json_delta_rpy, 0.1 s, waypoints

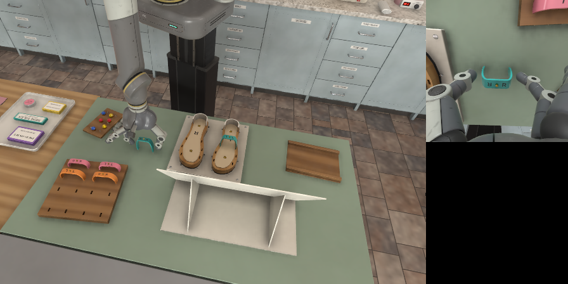R 424 128 44, 0 -1 -100, 35 -94 1, 80, tips 0 -53 176, 30 125 157, 0 50 178, -30 124 157. Base. Camera 919 664 847, -59 -30 -75, -51 86 6

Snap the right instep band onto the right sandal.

{"arm": {"position": {"x": 0.7, "y": 1.3, "z": 0.7}, "rotation": {"roll": 0.3, "pitch": 0.1, "yaw": 0.0}, "grip": 0.44, "thumb": {"thumb_x": 0.0, "thumb_y": 7.2, "thumb_z": 0.0}, "index": {"index_x": 0.0, "index_y": 0.1, "index_z": -0.1}, "middle": {"middle_x": 0.0, "middle_y": -7.5, "middle_z": 0.0}, "ring": {"ring_x": 0.0, "ring_y": -1.4, "ring_z": 1.1}}, "base": {"forward": -0.2, "left": 0.0, "turn_left": 0.1}}
